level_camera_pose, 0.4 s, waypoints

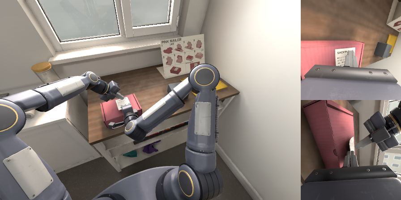R -141 501 410, -38 38 85, -15 -93 35, 0. L -176 501 489, 48 81 33, 75 -57 33, 0. Base. Head -18 47. Camera 1357, 0 73 68, 100 0 0
R465625352462538585485407535000 L456625372548581533575443533000 B500500500 E500500

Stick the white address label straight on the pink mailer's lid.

L456629372 E501500
